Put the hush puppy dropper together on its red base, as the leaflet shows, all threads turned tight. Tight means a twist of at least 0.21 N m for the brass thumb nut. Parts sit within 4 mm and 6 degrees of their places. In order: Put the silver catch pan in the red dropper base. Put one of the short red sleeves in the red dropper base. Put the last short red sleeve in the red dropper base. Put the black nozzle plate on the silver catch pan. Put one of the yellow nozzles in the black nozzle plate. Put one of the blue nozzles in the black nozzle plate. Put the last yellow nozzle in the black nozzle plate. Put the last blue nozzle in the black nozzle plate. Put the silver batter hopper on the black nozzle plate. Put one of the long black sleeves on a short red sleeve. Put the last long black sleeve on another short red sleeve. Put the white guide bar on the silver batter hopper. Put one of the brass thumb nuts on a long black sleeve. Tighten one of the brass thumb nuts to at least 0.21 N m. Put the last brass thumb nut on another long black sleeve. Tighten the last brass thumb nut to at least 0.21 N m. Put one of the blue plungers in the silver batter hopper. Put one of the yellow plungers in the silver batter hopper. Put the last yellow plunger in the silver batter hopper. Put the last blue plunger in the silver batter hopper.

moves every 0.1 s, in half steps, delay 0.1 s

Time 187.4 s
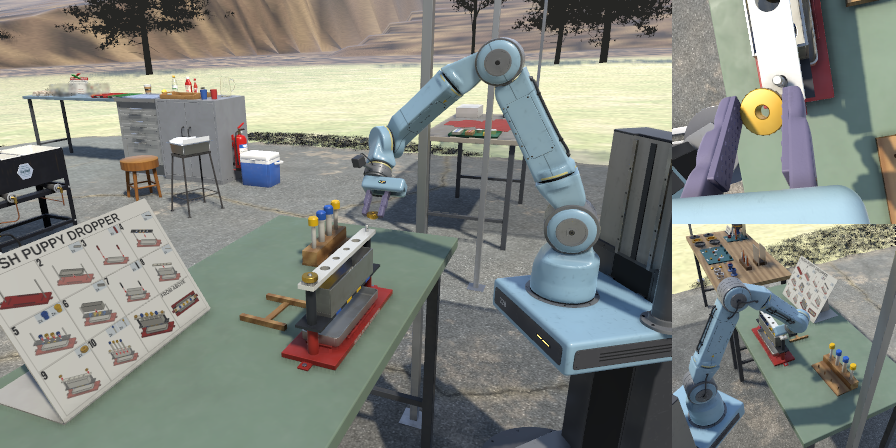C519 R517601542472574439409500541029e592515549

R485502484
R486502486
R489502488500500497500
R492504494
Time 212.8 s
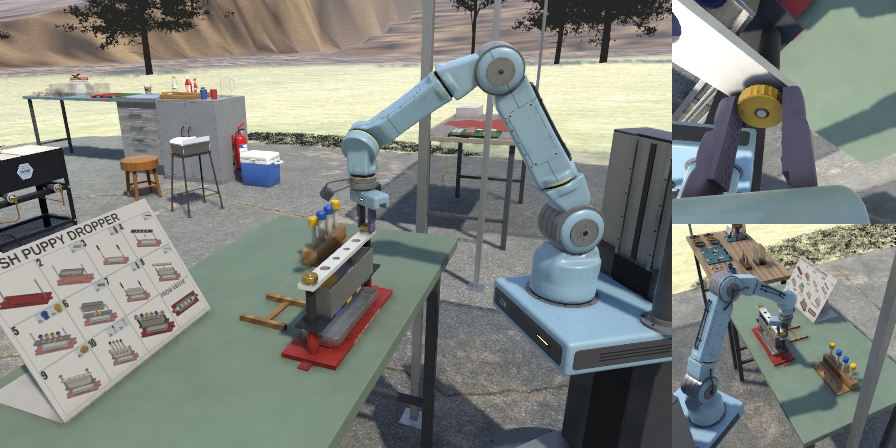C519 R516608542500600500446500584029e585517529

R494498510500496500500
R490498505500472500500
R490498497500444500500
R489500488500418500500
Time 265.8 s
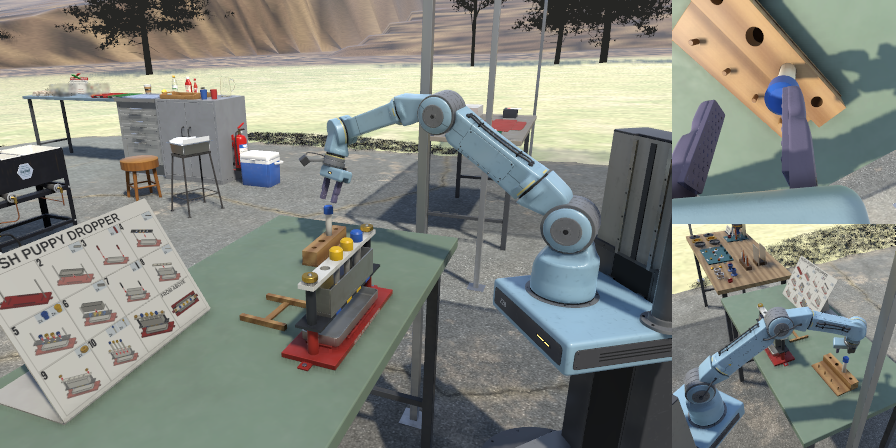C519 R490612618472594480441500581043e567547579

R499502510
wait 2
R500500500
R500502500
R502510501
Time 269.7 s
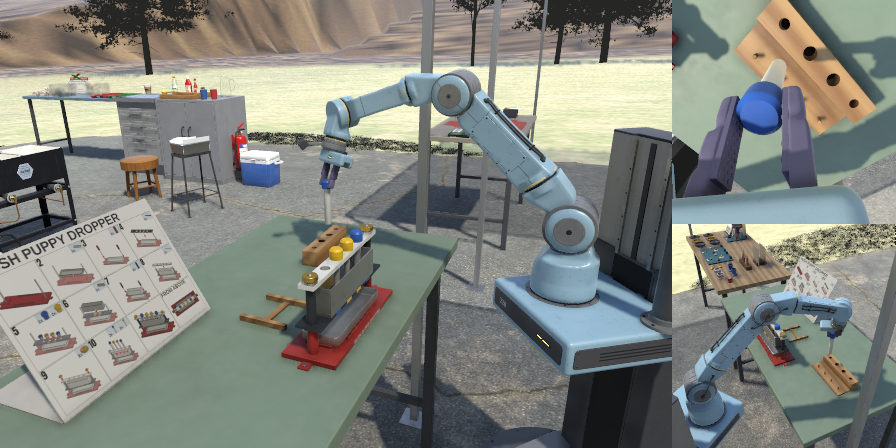C519 R490595594471594480442499581027e573531563

R501468396
R499468397
R500468395
R500468395
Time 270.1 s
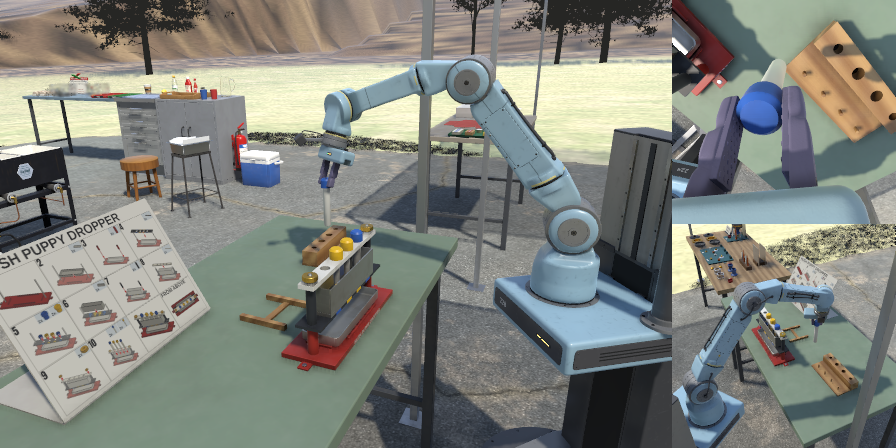C519 R491588568472594480442499581027e579522547

R500470398e521480460
R500470398
R501468396
R501466393
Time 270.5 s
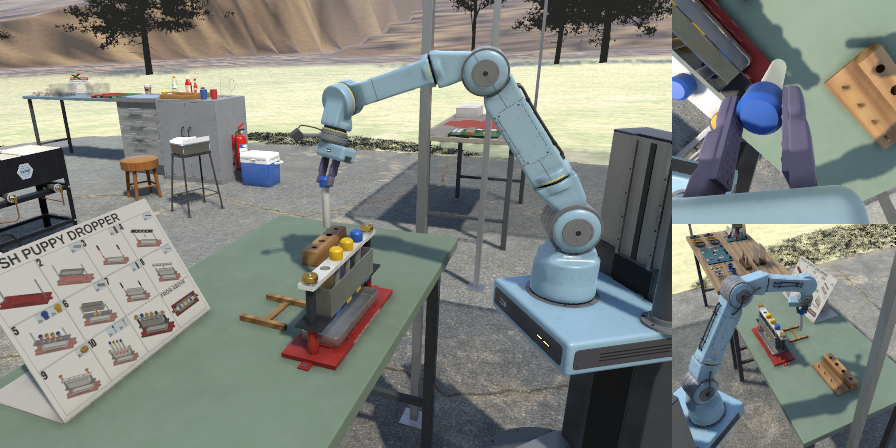C519 R491581546472594480442500581027e584518537

R500468395
R499468397
R500470398
R500474395
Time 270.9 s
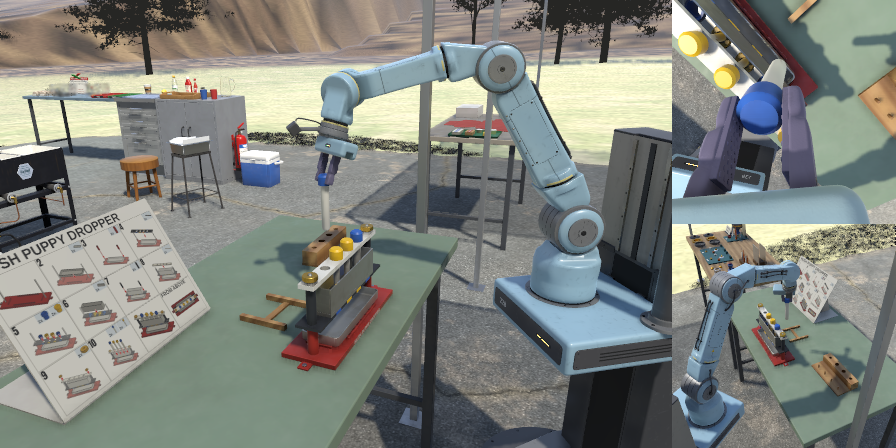C519 R491574522472594480442500581027e586516528

R500482395
R499500399
R501518409
R500532426
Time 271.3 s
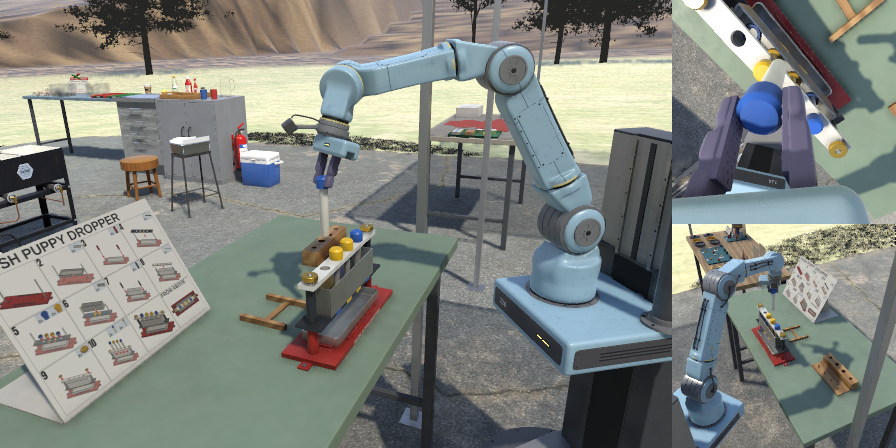C519 R491572500472594480442500581027e586517519

R501536446
R500528466498500499500
R500518479
R499508492
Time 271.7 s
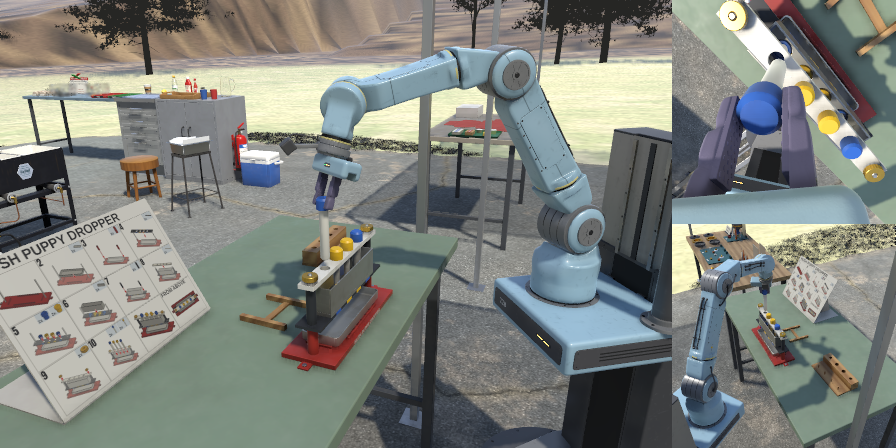C519 R491579489472594480442500581027e584519515

hold
hold
hold
R500506500502500501500
R502512501503500503500
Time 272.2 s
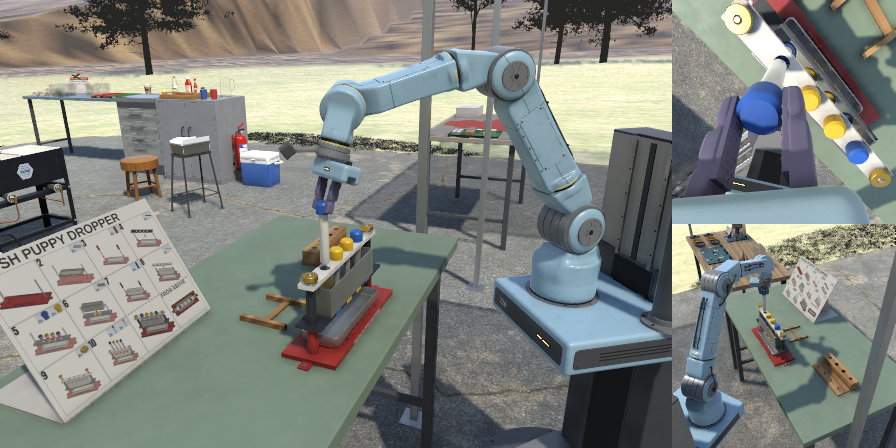C519 R491579488472594480442500581027e584519515

R502512501503500503500
R500508500
R500510500
R500516500
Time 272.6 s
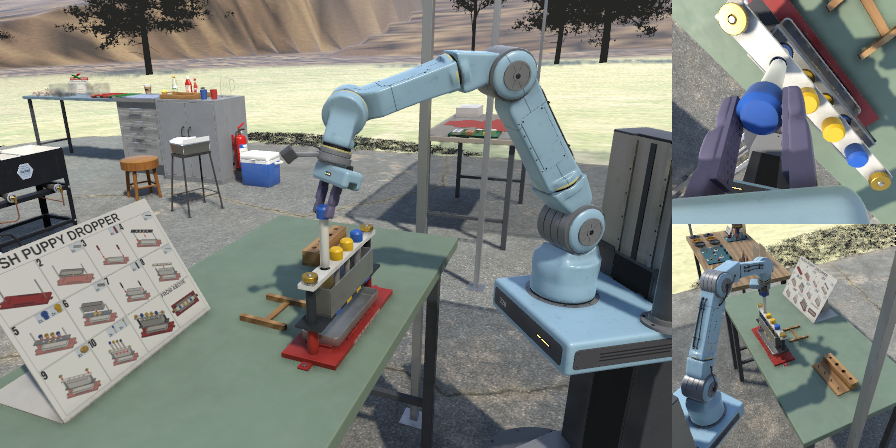C519 R491582488471594481442498581027e584519515

R500528500e495502506
R500542500e490506505
R500558500e487508500
R500570500
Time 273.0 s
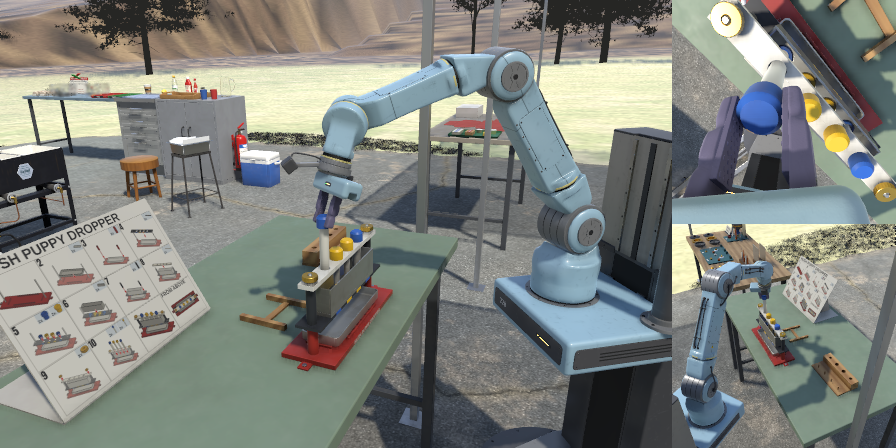C519 R491589489471594481442498581027e582520515

R500572500
R500566500
R502552501
R502536501
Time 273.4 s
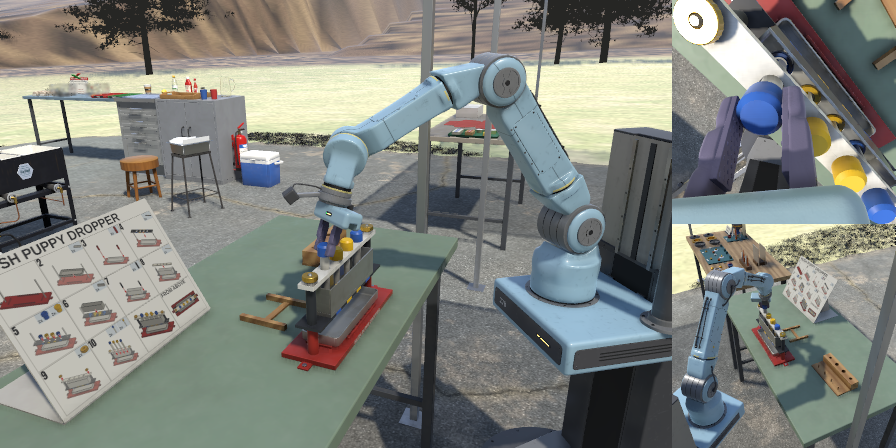C519 R491604488471594481442498581027e578523514

R500522500
R500514500
hold
hold
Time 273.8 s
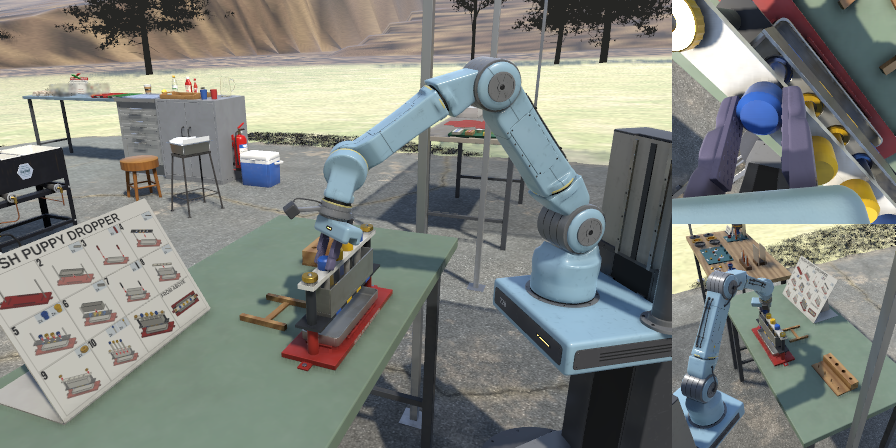C519 R491608489471594481442498581028e577524514

hold
R501502498500500500511
hold
hold
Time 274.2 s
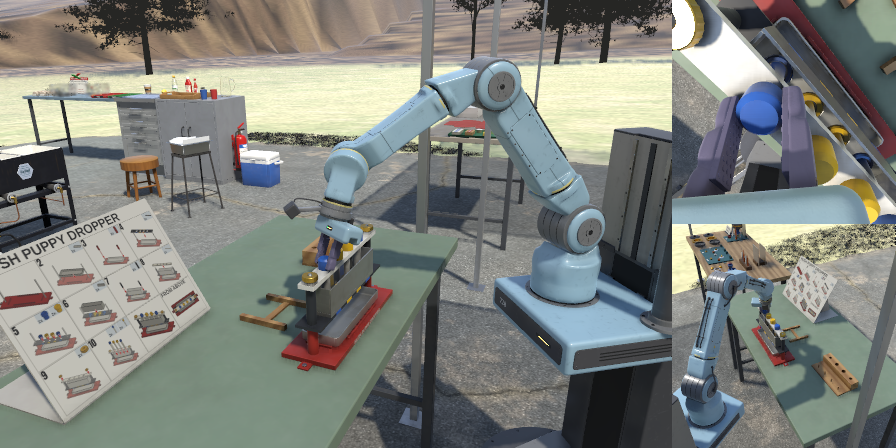C519 R492609489471594481442498581036e577524514

hold
hold
hold
R497492503
R496480505
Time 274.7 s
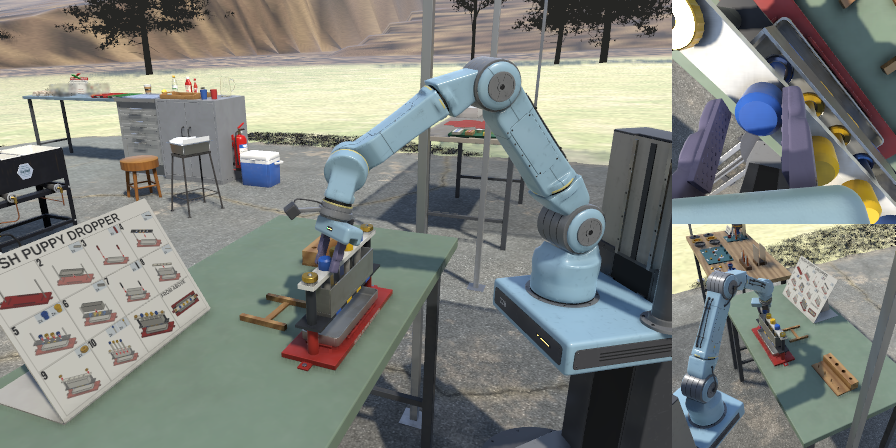C519 R491608489471594481442498581039e577524514

R499462504
R504446501
R517430504
R532420509
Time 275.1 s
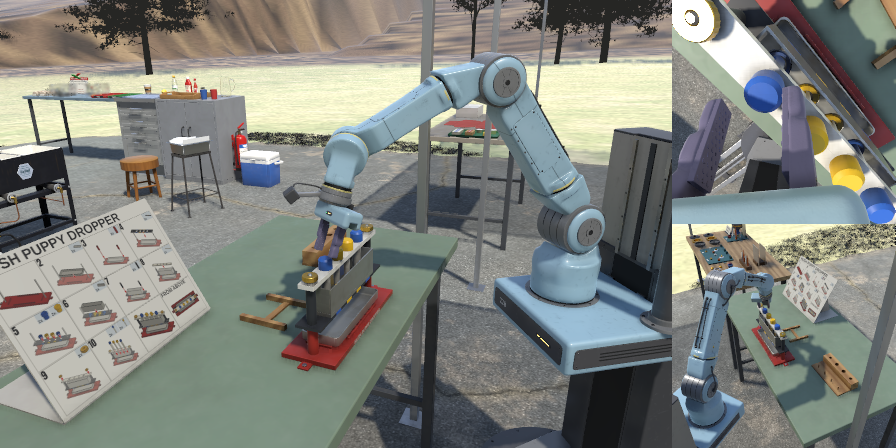C519 R493597489471594481442498581039e582520515

R548420512
R556428514
R554440514
R541454511
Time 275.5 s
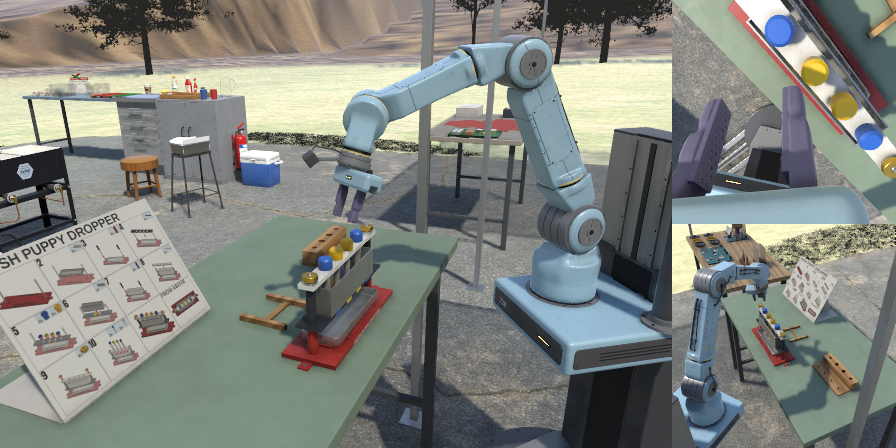C519 R504581492470594481442498581039e596512519

R529468506
R517480504
hold
hold
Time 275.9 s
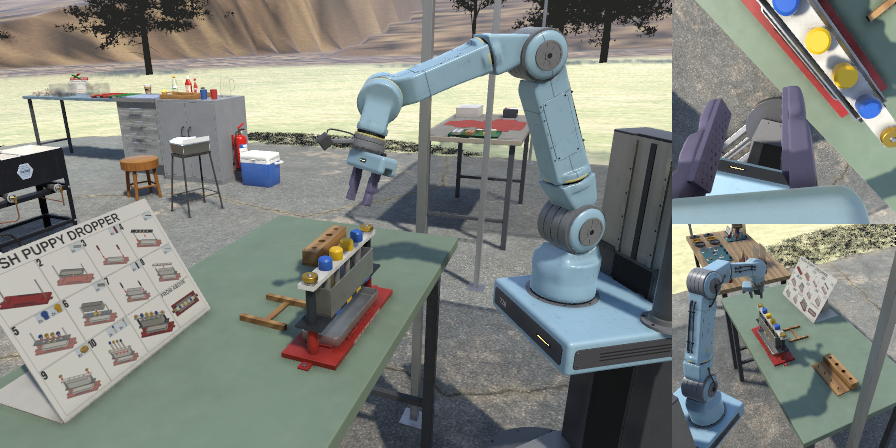C519 R508576493471594481442498581039e601510520

hold
R500500500
hold
hold
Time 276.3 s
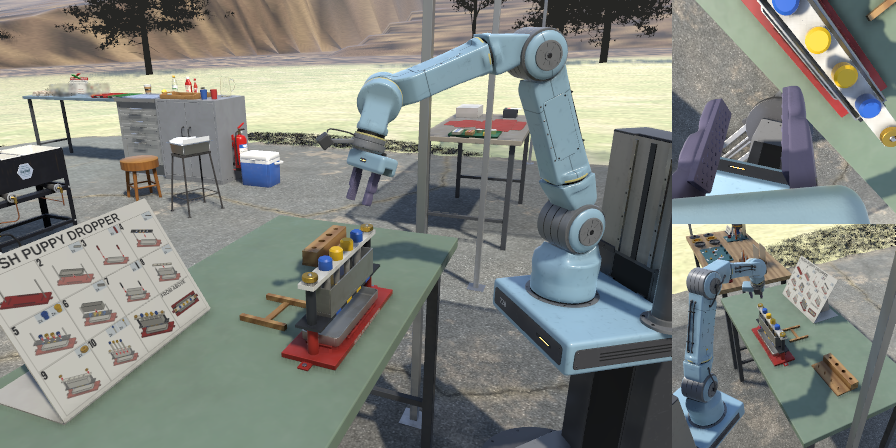C519 R508576493471594481442498581039e601510520

hold
hold
hold
hold
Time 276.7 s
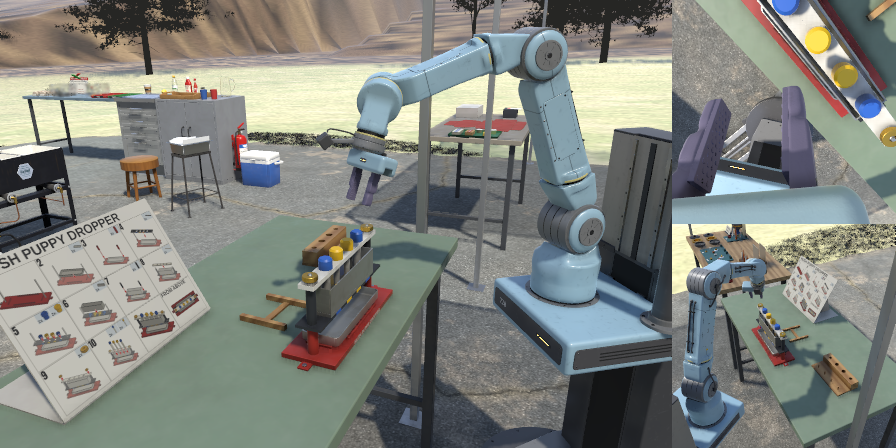C519 R508576493471594481442498581039e601510520

done
